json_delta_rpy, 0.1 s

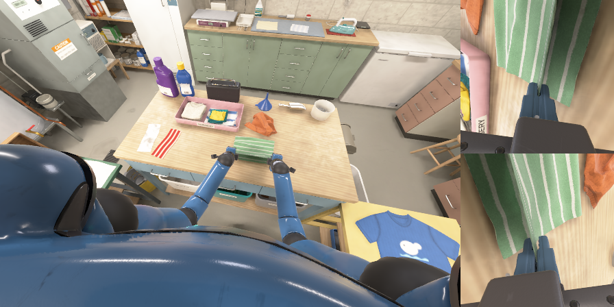R 612 -140 39, 70 4 -71, 71 -1 70, 6. L 606 105 38, 71 -5 -70, -70 1 -71, 2. Base. Camera 97 15 851, 52 11 -85, 21 -98 0

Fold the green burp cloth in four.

{"right": {"position": {"x": 4.3, "y": -0.5, "z": 7.1}, "rotation": {"roll": 0.1, "pitch": 1.0, "yaw": 0.0}, "grip": 0.00}, "left": {"position": {"x": 4.2, "y": -0.7, "z": 7.5}, "grip": 0.00}}
